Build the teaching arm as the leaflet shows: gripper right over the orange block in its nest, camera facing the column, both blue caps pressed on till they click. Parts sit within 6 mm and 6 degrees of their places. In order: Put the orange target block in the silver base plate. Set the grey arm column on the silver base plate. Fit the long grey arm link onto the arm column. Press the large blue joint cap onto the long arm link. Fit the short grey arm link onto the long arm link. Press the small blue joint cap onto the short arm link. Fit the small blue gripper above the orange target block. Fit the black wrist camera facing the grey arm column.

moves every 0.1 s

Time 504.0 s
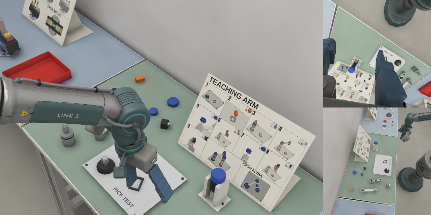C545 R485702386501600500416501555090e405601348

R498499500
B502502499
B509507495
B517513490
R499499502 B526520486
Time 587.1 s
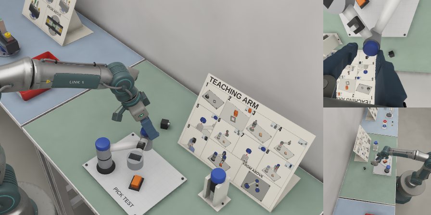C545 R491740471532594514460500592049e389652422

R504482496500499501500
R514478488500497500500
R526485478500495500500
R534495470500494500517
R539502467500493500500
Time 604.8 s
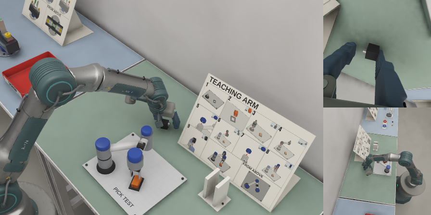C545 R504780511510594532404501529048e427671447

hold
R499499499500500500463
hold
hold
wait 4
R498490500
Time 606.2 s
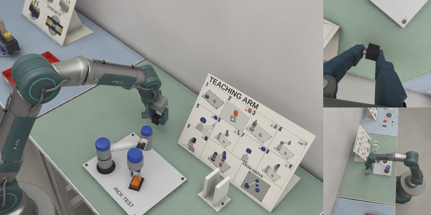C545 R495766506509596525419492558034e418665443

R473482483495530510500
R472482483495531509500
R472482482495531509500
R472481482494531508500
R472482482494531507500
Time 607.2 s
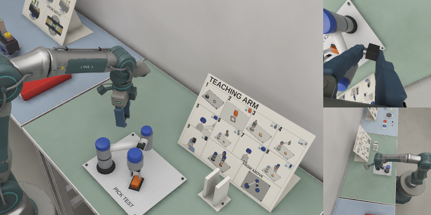C545 R469747486499600501527500596034e398655433

R497482477492532502500
R503481476492531501500
R509481475492531500500
R513481473491531500500
R516482473491531499500
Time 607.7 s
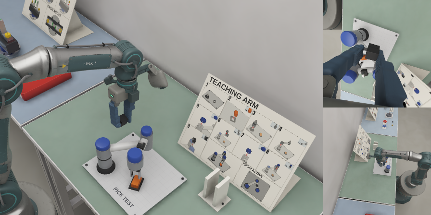C545 R473737473493599488577512563034e398655431

R517482473491531498500
R516482473491531497500
R516481473490531496500
R517481473490530496500
R517483473490530495500
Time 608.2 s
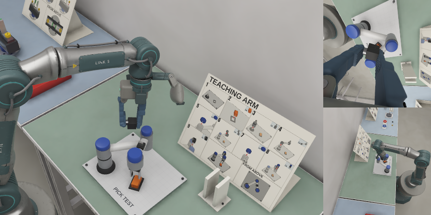C545 R483728458489597478599513506034e405656431

R515488474489529495500
R513495477490526494500
R509509483493519495500
R504520490496511497500
R501519496497504499500
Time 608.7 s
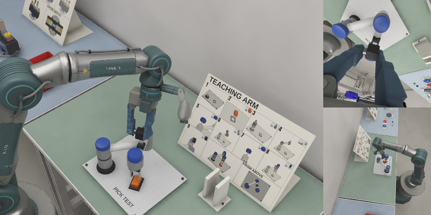C545 R489731449486594470595504469034e411659431

R499512499499501500500
R498505500
hold
hold
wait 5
R499500500500500499500
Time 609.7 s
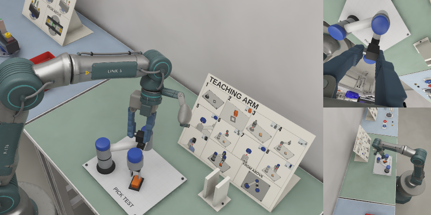C545 R489734449486594469595504468034e412659431

R499502500500500498500
R498504500500500498500
R497504500500500498500
R498504500
R498504500
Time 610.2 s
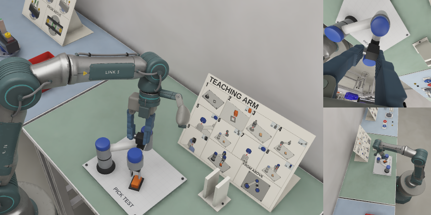C545 R488736449489595469595501468034e410658431

R499505500
R499505500
R498504500
R498504500
hold
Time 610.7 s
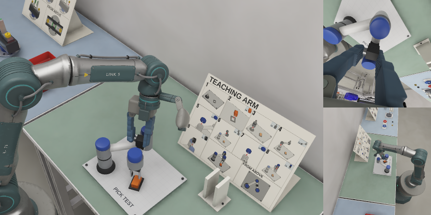C545 R488739449489595469595501468034e411659431

hold
R498499500500500500512
hold
hold
hold
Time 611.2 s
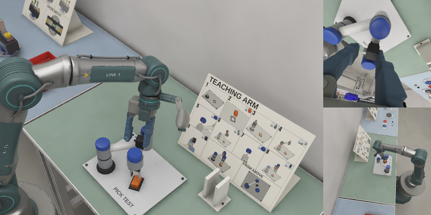C545 R488740449489595470595501468046e411659431

hold
hold
R500495499
R502488499
R501477499
R499468499
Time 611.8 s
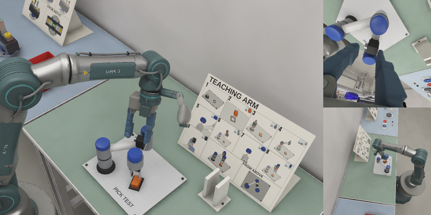C545 R489733448489595470595501468046e410658431

R491460497
R484457494500500500540
R475461492500500500540
R471470490500500500540
R473478491500500500540
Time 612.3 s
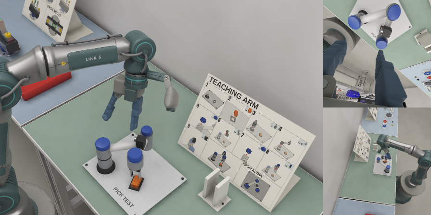C545 R478714445489595470595501469086e400654427

R478484493
R485489496
R490493497
R495496498
hold
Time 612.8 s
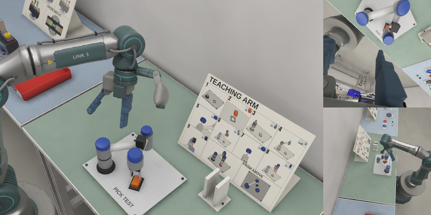C545 R472710443489595470595501469090e393653424

hold
R499499500
hold
hold
hold
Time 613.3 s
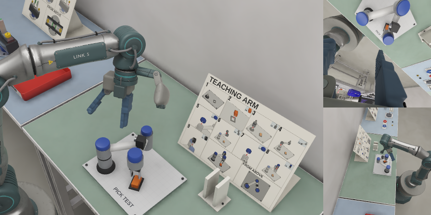C545 R473710443489595470595501468090e393653424

hold
hold
hold
hold
hold
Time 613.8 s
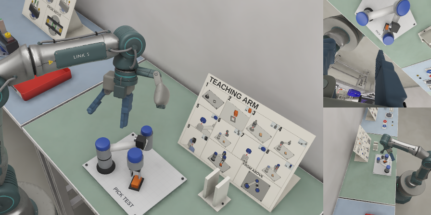C545 R473710443489595470595501468090e393653424

done
